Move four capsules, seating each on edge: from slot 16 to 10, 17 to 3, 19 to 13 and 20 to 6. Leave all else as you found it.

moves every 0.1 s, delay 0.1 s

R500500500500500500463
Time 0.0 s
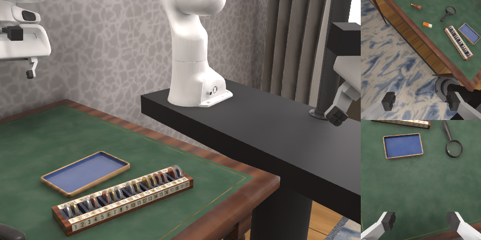C522 R405568470521590461423491437080e477459547 L546549351441581503487487598080e620451442

R504501498500496501500
R511502494500491504500
R520503488499483507500
R528503484498475510500
R535505480499467513500
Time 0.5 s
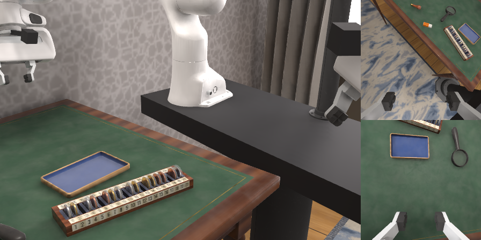C522 R414569465522591465443483419043e479459546 L546549351441581503487487598080e620451442

R540507477499462515500
R542508476499459515500
R541508478499458515500
R539508478499458514500
R537508479500458514500
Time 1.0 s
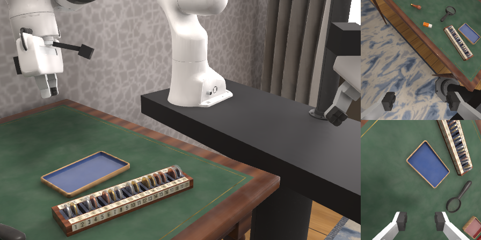C522 R436573453517596479524475406043e484458542 L546549351441581503487487598080e620451442

R534509480500457513500
R533509481500457513500
R531509482500458513500
R531508483501458512500
R529509483502458512500
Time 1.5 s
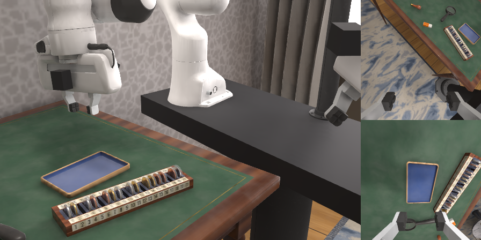C522 R454578443505599490591491458043e487460536 L546549351441581503487487598080e620451442

R527510484502458512500
R526510485503458512500
R524510486503458512500
R523510486504457512500
R522510487505458513500
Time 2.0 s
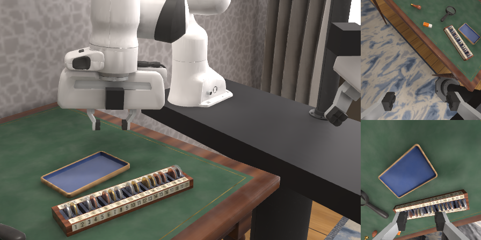C522 R468584434488599493590514541043e488463530 L546549351441581503487487598080e620451442

R520510487505458513500
R519510488505458513500
R517510489506459514500
R518511490506459515500
R517510489507459515500
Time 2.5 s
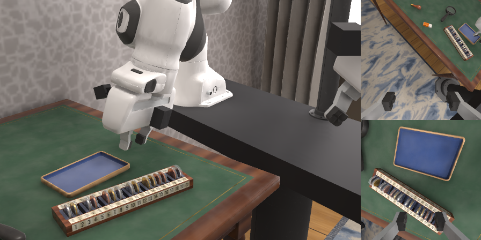C522 R479590428469594486525522594043e491467523 L546549351441581503487487598080e620451442

R515511490508460516500
R513510491507463515500
R511509493506467514500
R508507494505473512500
R506507496504480510500
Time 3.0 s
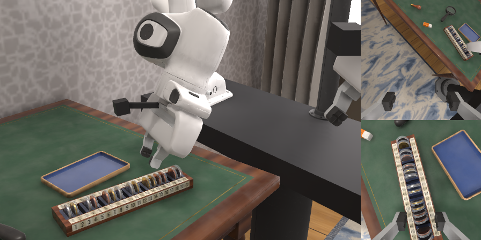C522 R486595423457586472454506589043e494471517 L546549351441581503487487598080e620451442

R504504497502487507500
R503502499501492504500
R501501500
R500501500500500500500
hold
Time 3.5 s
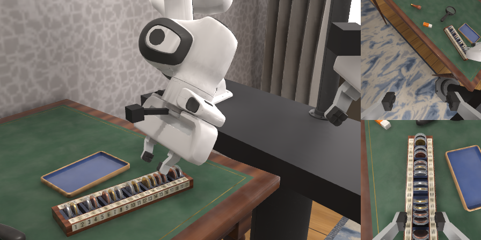C522 R487596422455583468442500581043e495472516 L546549351441581503487487598080e620451442

hold
R499501500500500500500
R500510500
R500520501
R500518500500499500500
R500509500
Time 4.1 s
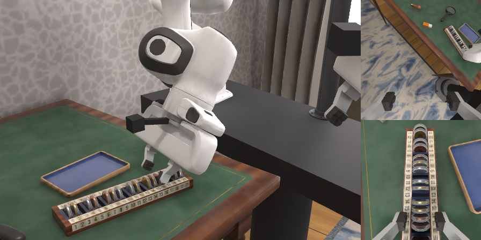C522 R487602422455583468441500581043e494475513 L546549351441581503487487598080e620451442

R501503500
hold
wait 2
R500500500500500500485
hold
hold
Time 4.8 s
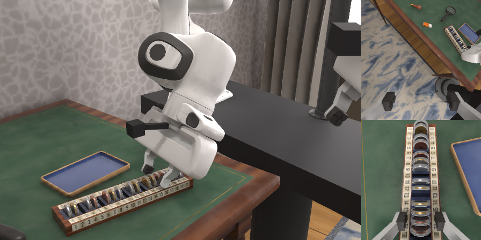C522 R487603422456583467441500581042e494476512 L546549351441581503487487598080e620451442

hold
R500498500500500500494
R500496500
R500493500
R500491500
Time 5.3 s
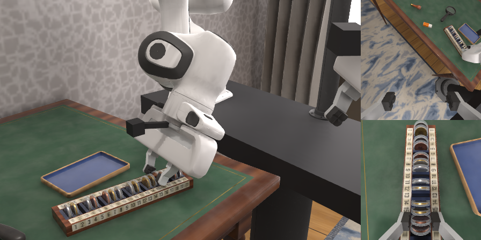C522 R487602422455583467441500581031e494475513 L546549351441581503487487598080e620451442

R500489500
R500486500
R499485499
R498485499
R491489494
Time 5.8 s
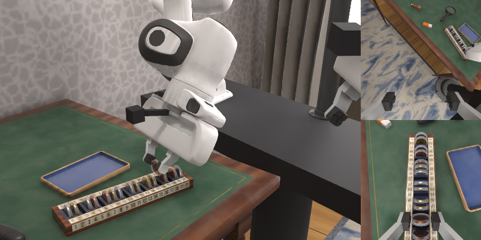C522 R487595422456583467441500581031e495471517 L546549351441581503487487598080e620451442

R480492486
R472497480
R471502479
R477505483
R486505490
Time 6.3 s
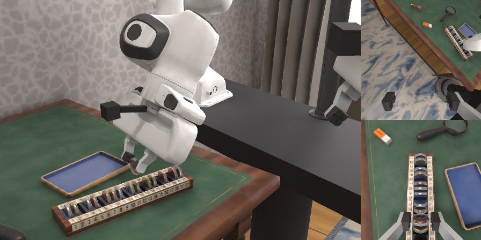C522 R475593414456584468441500581031e489475514 L546549351441581503487487598080e620451442

R495503496
R499501499
hold
hold
R500504500
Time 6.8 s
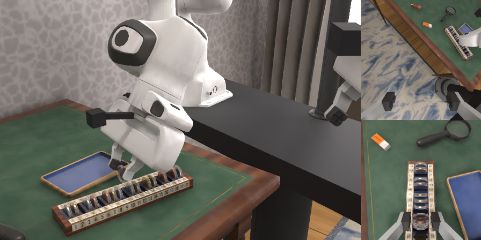C522 R472594412455583467441500581031e489476513 L546549351441581503487487598080e620451442

R500507500
R500510500
R501511500
R500510500
R500507500
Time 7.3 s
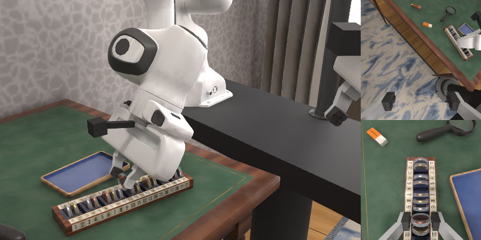C522 R473599412455583467441500581031e489479511 L546549351441581503487487598080e620451442

R500505500
R500505500
R500505500
R500506500
R500506500
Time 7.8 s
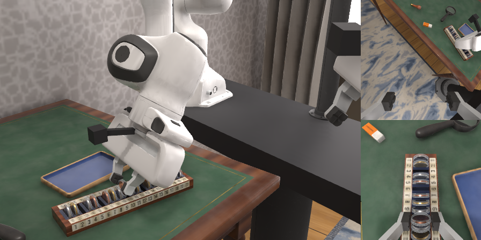C522 R473602412455583467441500581031e488481509 L546549351441581503487487598080e620451442

R500505500
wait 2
R500500500
hold
R500500500501500500512
hold
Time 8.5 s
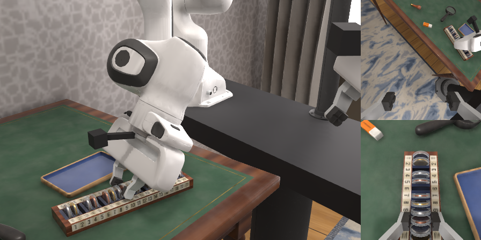C522 R473603412455583468441500581031e488482508 L546549351441581503487487598080e620451442

hold
hold
R500499500
R501492501
R505484503
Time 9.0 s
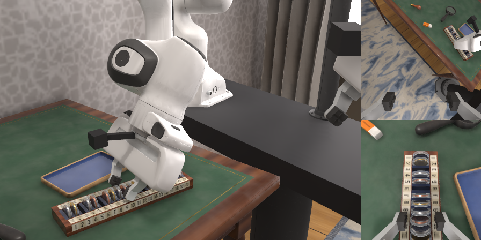C522 R473603412455584468441499581043e488481509 L546549351441581503487487598080e620451442

R517480512
R529483521
R535493525
R533504523500500500500
R521508516
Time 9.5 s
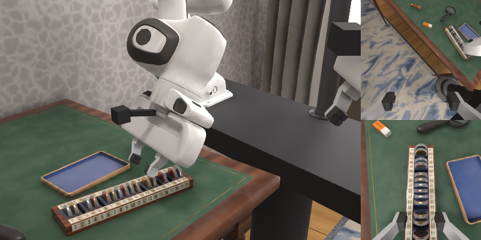C522 R485596421456583467441500581043e495472516 L546549351441581503487487598080e620451442

R509505507
R502504502
hold
R501500500
hold
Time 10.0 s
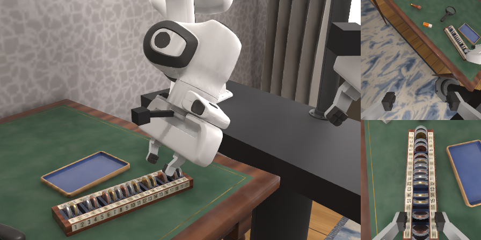C522 R490598424456583468441500581043e496472516 L546549351441581503487487598080e620451442

R500501500
R500508500
R500514500
R500514500
R500509500
hold
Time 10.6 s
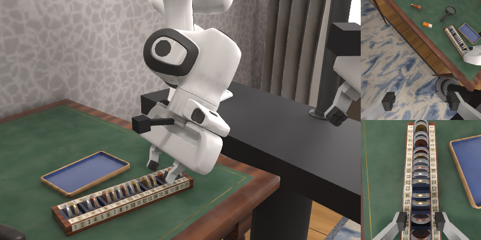C522 R490603424456584468441500581043e495475513 L546549351441581503487487598080e620451442

hold
hold
R500500500500500500485
hold
hold
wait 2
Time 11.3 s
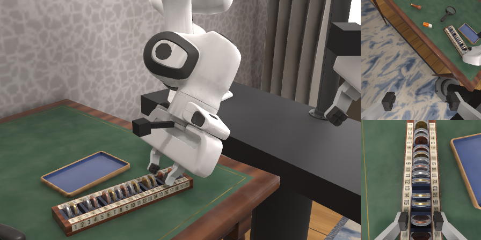C522 R490603424456584468441500581031e495475513 L546549351441581503487487598080e620451442

R500500500500500500494
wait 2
R500499500
R500496500
R500492500
R500490500
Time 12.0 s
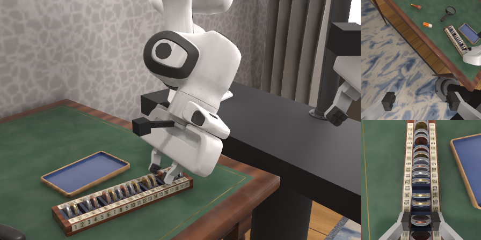C522 R490602424456583468441500581031e495474514 L546549351441581503487487598080e620451442

R500489500
R500487501500501500500
R499485500
R498485499
R493489495
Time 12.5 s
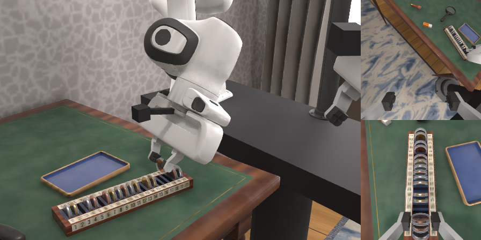C522 R489595424455583468441500581031e496470518 L546549351441581503487487598080e620451442

R485494489
R477498483
R470498478500499500500
R467498476500499500500
R465499476
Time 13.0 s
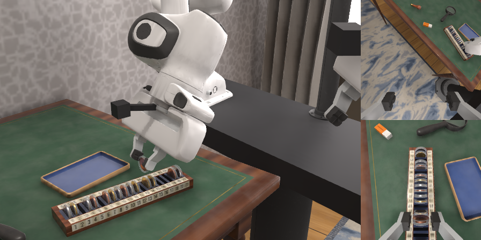C522 R478592415455584468441499581031e491474515 L546549351441581503487487598080e620451442

R465501476
R466501475
R469503478
R474503482
R481503487
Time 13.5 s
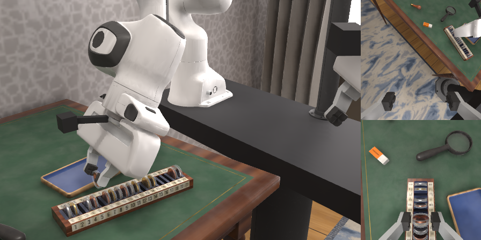C522 R460593403456584469441499581031e483483509 L546549351441581503487487598080e620451442

R489503492
R496502496
R498501499
R500501500
hold
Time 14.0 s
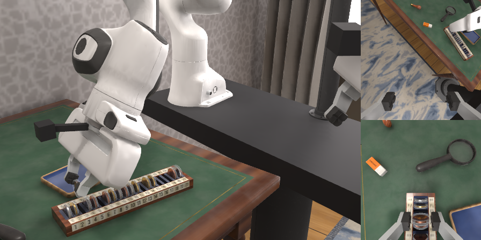C522 R455594399455584468441499581031e481485508 L546549351441581503487487598080e620451442

hold
R500503500
R501507500
R501511500
R500511500
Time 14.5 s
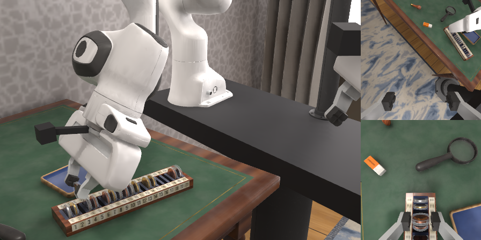C522 R456596399456584468441499581031e481487507 L546549351441581503487487598080e620451442

R500509500
R501507500
R501505500
R499505500
R499506500
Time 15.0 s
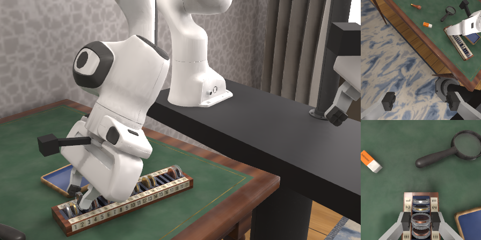C522 R456600399455584468441499581031e481489505 L546549351441581503487487598080e620451442

R500507500
R500505500
R500504500
R500502500
hold
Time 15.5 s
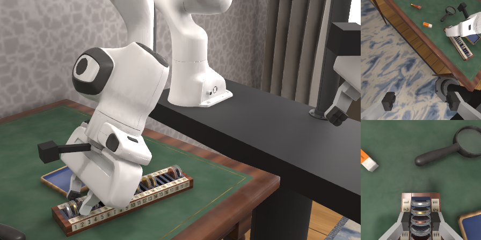C522 R456603399455584468441499581031e481491504 L546549351441581503487487598080e620451442

hold
R500501500501500500512
hold
hold
hold
R500498500
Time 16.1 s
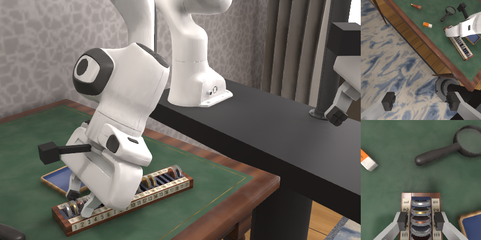C522 R456603399455584469441499581043e481491504 L546549351441581503487487598080e620451442

R501492501
R503485503
R512484508
R522489515
R532491522500500500500
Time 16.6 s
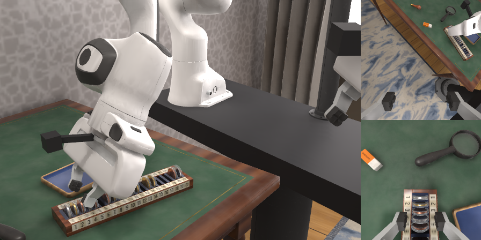C522 R460598402455584468441499581043e484484508 L546549351441581503487487598080e620451442

R537492527
R540495528500500500500
R540498528
R539501529
R539503528500501500500
